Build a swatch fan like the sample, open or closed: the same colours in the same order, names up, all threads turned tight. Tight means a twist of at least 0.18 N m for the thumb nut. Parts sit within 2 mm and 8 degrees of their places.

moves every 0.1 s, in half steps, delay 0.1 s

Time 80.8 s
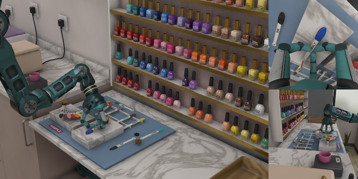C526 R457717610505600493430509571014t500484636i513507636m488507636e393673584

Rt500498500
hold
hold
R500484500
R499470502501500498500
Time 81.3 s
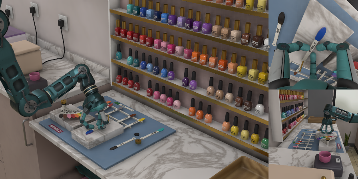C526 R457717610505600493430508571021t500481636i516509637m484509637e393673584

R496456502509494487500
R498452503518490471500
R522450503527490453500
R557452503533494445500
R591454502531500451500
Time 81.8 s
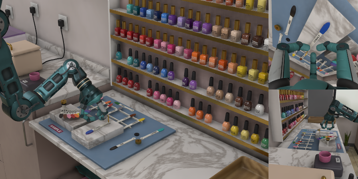C526 R461705611529595508429515569021t500481636i516509637m484509637e387675579

R616456505523506463500m500500499
R632456509512512486500
R634460510498514510500
R628462508487512533500
R615464507483508546500
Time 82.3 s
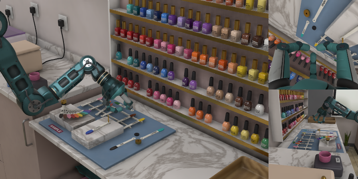C526 R491694613543589515437517575021t500481636i516509637m484509636e399672584

R597466504484506547500
R579470501485504543500
R562476502489504534500
R548480501492502526500
R534486500495500518500
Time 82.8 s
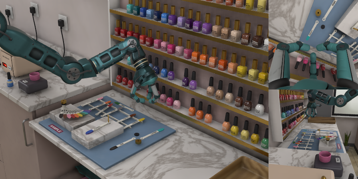C526 R512687614508600503436503577021t500481636i516509637m484509636e436645598

R523490499496500512500
R512496501498500506500
R504498501
hold
hold
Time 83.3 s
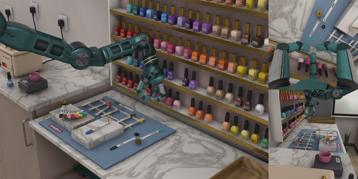C526 R516685613500600500436499577021t500481636i516509637m484509636e445632600

hold
R500504500
R500516500e500516500
R500530500e500534500
R500544500e500548500
R500552500e500550500
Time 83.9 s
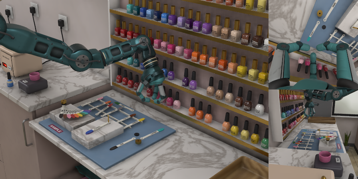C526 R516689613500600500436500577021t500481636i516509637m484509636e445635600

R500558500e500548500
R500554500e500546500
R500548500e500546500
R500544500e500546500
R500546500e500546500
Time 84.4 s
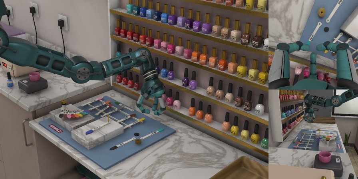C526 R516702613500600500436500577021t500481636i516509637m484509636e445647600

R500544500e500546500
R500544500e500546500
R500544500e500546500
R500542500e500546500
R500530500e500544500
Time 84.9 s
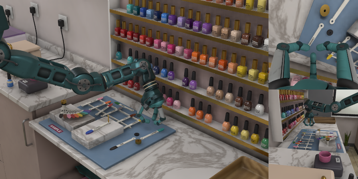C526 R516714613500600500436500577021t500481636i516509637m484509636e445659600

R500514500
hold
hold
hold
hold
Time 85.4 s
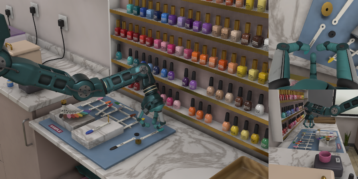C526 R516718613500600500436500577021t500481636i516509637m484509636e445664600

R497516501
R497528501
R497534501
R499528502498500499500
R499526502
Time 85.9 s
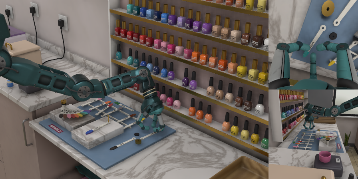C526 R516721613500600500436500577021t500481636i516509637m484509636e444665600

R499520502
R500514500
R500508500
hold
hold
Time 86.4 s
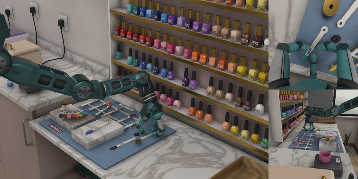C526 R516727613500600499436500577021t500481636i516509636m484509636e444665600

hold
Rt500505500i496498500m504498500
hold
Rt500505500i496498500m504498500
Rt500499500i496497500m500500501
Ri495497500
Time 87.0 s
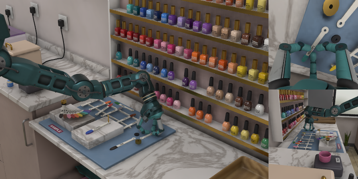C526 R516727613500600500436500577015t500484637i514508637m486508637e444665600

Rm500500499
hold
Rt500502499i499499498m502499498
Rm502499499
hold
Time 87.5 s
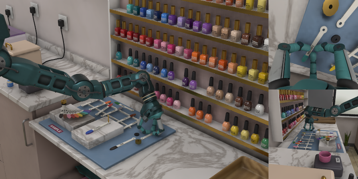C526 R516726613500600500436500577013t500483637i511506637m487508636e444665600

hold
Rt500501500i499499500
R500498500
R500488500e500486500
R500476500i500499500e501472498
R500464500e500460500
R498456499t500502499e500458500
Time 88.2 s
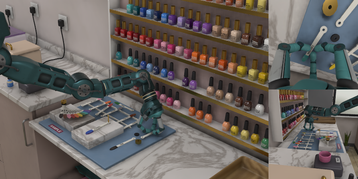C526 R516724614500600500436500577012t500483637i511506637m488507636e444662600

R500446500e500456500
R500442500e500456500
R500448500e500456500
R500456500e500454500
R500458500e500456500
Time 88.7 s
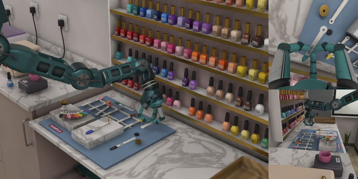C526 R516711613500600500436500577012t500483637i511506637m488507636e444651600

R500454500e500456500
R500456500e500456500
R500458500e500456500
R500458500e500458500
R500458500e500458500
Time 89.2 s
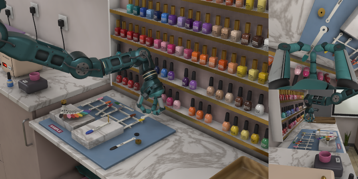C526 R516701613500600500436500577012t500483637i511506637m488507636e444640600

R498458499e500458500
R498456499e500456500
R500454500e500454500
R500458500e500456500
R500458500e500456500
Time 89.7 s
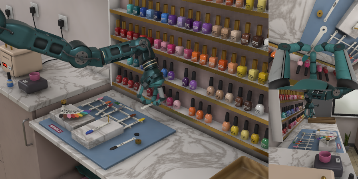C526 R516689613500600500436500577012t500483637i511506637m488507636e444629600

R500456500e500456500
R500456500e500456500
R500456500e500456500
R500458500e500456500
R500456500e500456500
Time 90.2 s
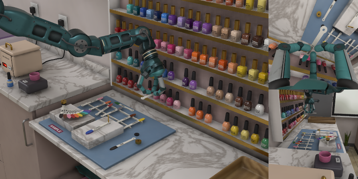C526 R516678613500600500436500577012t500483637i511506637m488507636e444618600

R500460500e500456500
R500466500e500456500
R500476500e500462500
R500486500e500480500
Re500494500
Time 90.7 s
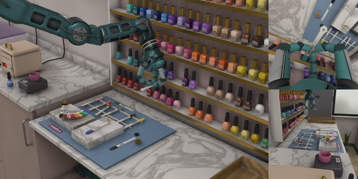C526 R516669613500600500436500577012t500483637i511506637m488507636e444607600

hold
hold
R496502499501508498500
R491506499503516495500
R484512499507528490500
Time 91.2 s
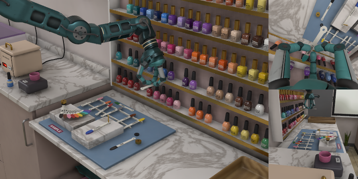C526 R516669613501600500439501579012t500483637i511506637m488507636e444606600

R478518497509538487500
R472524495514548483500
R466528493518556478500
R461530493523562474500
R461530493525564474500
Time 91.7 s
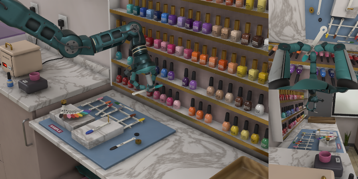C526 R510673613515599507469498595012t500483637i511506637m488507636e436619597

R461532493532564476500
R464532492534562475500
R464532489536562479500
R462532488539562483500
R461532490542562488500
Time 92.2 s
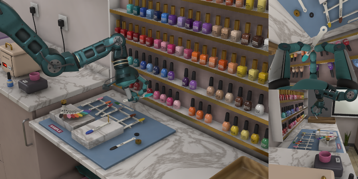C526 R501681611543589517520472594012t500483637i511506637m488507636e421634590

R461532490543560491500
R461532490543560498500
R462532488543562505500
R464530489541562514500
R464530489540560520500
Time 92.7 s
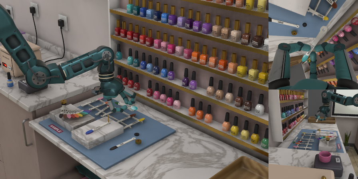C526 R491690608558579519564441549012t500483637i511506637m488507636e408643582

R464530492536560525500
R464530492533560530500
R464528492528560534500
R464526492523562538500
R463526497519562540500
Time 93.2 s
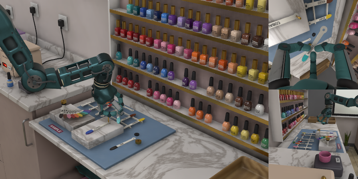C526 R481698606547587514588454491012t500483637i511506637m488507636e406644578

R462524498516562540500
R457520499510560541500
R456516501505556542500
R457510506501550540500
R460508511498540535500
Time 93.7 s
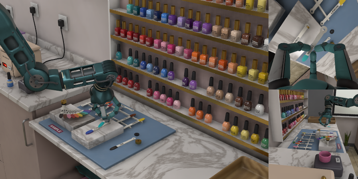C526 R470703606518598505580488442012t500483637i511506637m488507636e409643577

R467506516497528529500
R475504515497518522500
R486502510498508513500
hold
R500498500500500500500
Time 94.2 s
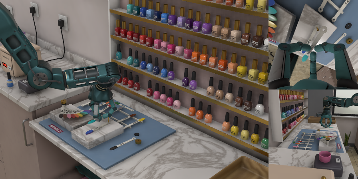C526 R463705609499600501569501428012t500483637i511506637m488507636e411642579

hold
hold
hold
R493504500
R486506500
R483510500
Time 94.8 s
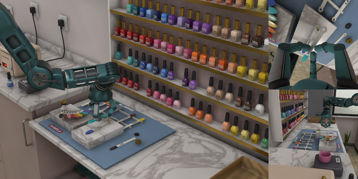C526 R463704609499600501569501428012t500483637i511506637m488507636e411642579

R487510501
R493510500
R497506501
R500504500
hold
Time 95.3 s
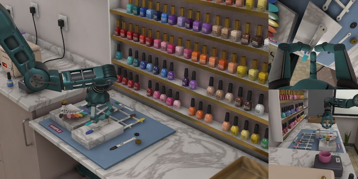C526 R460707609499600501569501428012t500483637i511506637m488507636e409643578

hold
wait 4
R501500498
hold
hold
hold
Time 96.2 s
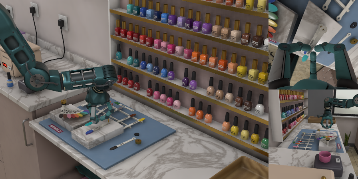C526 R460707608499600501569501428012t500483637i511506637m488507636e409643578

hold
R500504500
hold
R500504500
R500502500
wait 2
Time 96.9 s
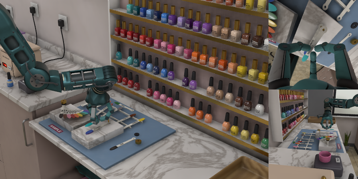C526 R460708608499600501569501428012t500483637i511506637m488507636e409643578

R500510500
R500520500
R500524500
R500522500
R500520500
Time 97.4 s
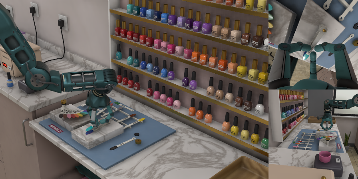C526 R460711608499600501569501428012t500483637i511507637m488507636e409643578

R498520499
R500516500
R500514500t500501499
Rt500501500
Rt500499500i501500500
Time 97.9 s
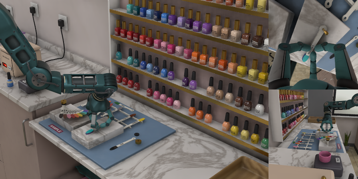C526 R460716608499600501569501428012t500483636i512507637m489507635e410642579

Rt500498500i501501500m498501501
Rt500497500i502501500m497502501
Rt500497500i503502500m496502501
Rt500499500
Rm497502501
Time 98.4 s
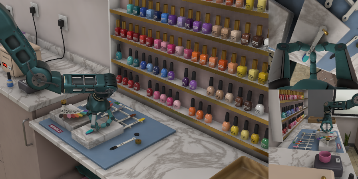C526 R460716608499600501569501428017t500480637i514508637m487508635e410642579

Rm497502501
hold
hold
Ri502501500
R500492500
R500478500
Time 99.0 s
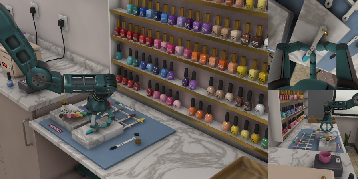C526 R460716608499600501569501428021t500481637i515509637m483510636e410642579

R508460498502498494500
R523446494504492483500
R539436496507480469500
R553434505508466457500
R555440523505454450500t500495500i505503500m495503501
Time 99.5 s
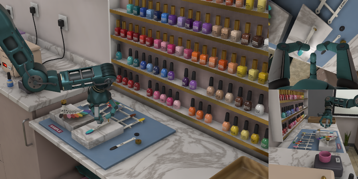C526 R466704608515599506575493434022t500481637i517510637m483510636e407644577

R549450541500446451500t500489501i509505500m490505501
R540458555495440455500t500485503i514508504m486508505
R536464561489436460500t500485509i516509512m485509512
R534468563485434463500t500483514i516509514m487507513
R534472560480434466500t500482512i515508510m488507509
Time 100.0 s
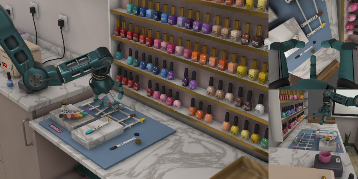C526 R478692620546587519588458479058t500464643i532519645m468519645e406644581

R535474556476434468500t500482507i515509505m484509506
R534472553472434471500t500483502i516509502m482510503
R532470549469436474500t500486499i514508500m484509501
R530470545465436476500t500490499i509505500
R525468542463436479500
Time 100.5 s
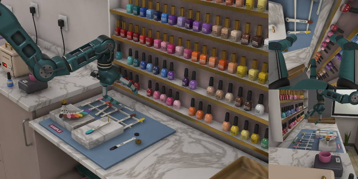C526 R487684634553580529570440539109t500437652i555532653m445531653e412639590

R519468540462436481500
R513466538461436483500
R508466535460436484500
R504462532459436489500
R502462533459436493500
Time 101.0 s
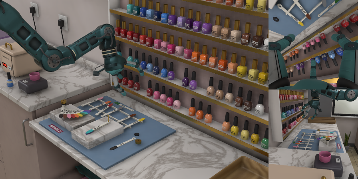C526 R491676643548582530524454586115t500434652i557533653m443533652e416634600

R498462530457436499500
R497460529456438504500
R495458528455438508500
R492458526456438511500
R489456526458436515500
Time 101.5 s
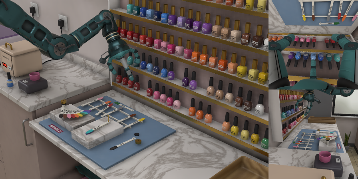C526 R490667650534592521477486596116t500434652i557533653m443533652e420626610

R489454526460436519500
R492454529462436520500
R494456533464438521500
R499460536469442520500
R505464535475448519500
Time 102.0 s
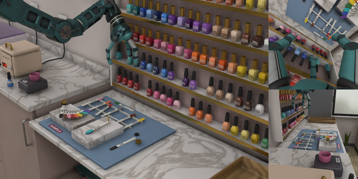C526 R487655657510599498425509565116t500434652i557533653m443533652e424613621

R506472531481458516500
R505478525486470513500
R503486517493482507500
R503492507
R502498501500498500500
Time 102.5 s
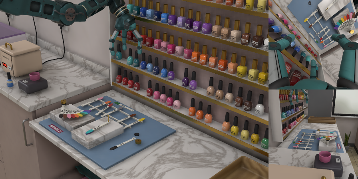C526 R488649663501599486409507540116t500434652i557533653m443533652e428598629

hold
hold
R500502500
R500508500e498512499
R500518500e498520499
R498528499e498530499
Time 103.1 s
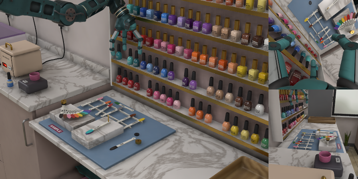C526 R488650663501599486409507540116t500434652i557533653m443533652e428598629

R500536500e500536500
R500546500e500546500
R500554500e500550500
R500560500e498550499
R500554500e500548500
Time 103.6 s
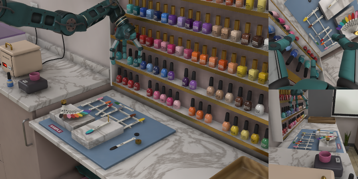C526 R488661663501599486409507540116t500434652i557533653m443533652e428608629

R500548500e500546500
R500544500e500546500
R500546500e500546500
R500546500e500546500
R500544500e500546500
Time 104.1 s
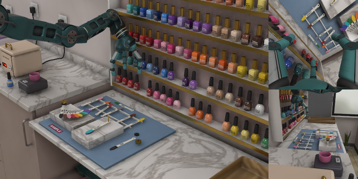C526 R488674663501599486409507540116t500434652i557533653m443533652e428620629

R500544500e500546500
R500546500e500546500
R500544500e500546500
R500544500e500546500
R500546500e500546500
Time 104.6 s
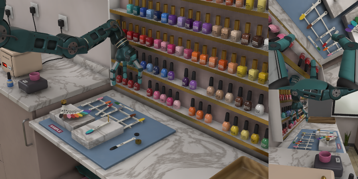C526 R488684663501599486409507540116t500434652i557533653m443533652e428632629

R500546500e500546500
R500544500e500546500
R500546500e500546500
R500546500e500546500
R500546500e500546500
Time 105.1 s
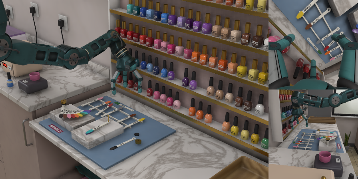C526 R488697663501599486409507540116t500434652i557533653m443533652e428644629

R500544500e500546500
R500544500e500546500
R500546500e500548500
R500544500e500548500
R500536500e500548500
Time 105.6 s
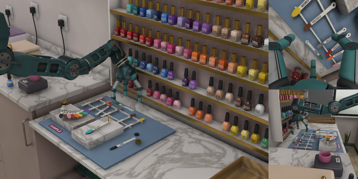C526 R488709663501599486409507540116t500434652i557533653m443533652e428655629

R500524500e500534500
R500514500e500518500
R500506500
hold
hold
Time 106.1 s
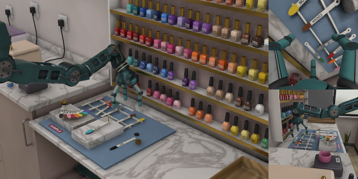C526 R488714663501599486409507540116t500434652i557533653m443533652e428663629

hold
R501516498
R501528498500498500500
R499530497
R500522500
R500516500
